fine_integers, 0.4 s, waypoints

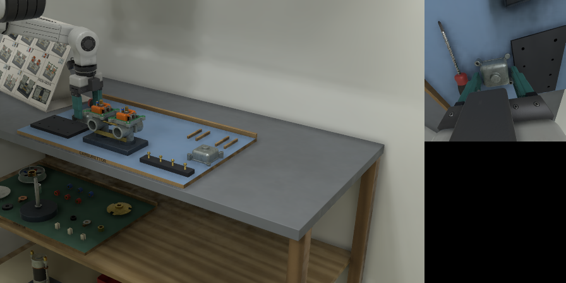R 718 176 43, 0 0 -100, -100 9 0, 68. Base. Camera -581 -1080 705, 78 48 -39, 53 -85 2
71816,17621,4281,21151,-23202,-65,6849,0,0,0

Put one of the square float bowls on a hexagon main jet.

71856,17636,3781,21158,-23220,-66,4949,0,-22,-1
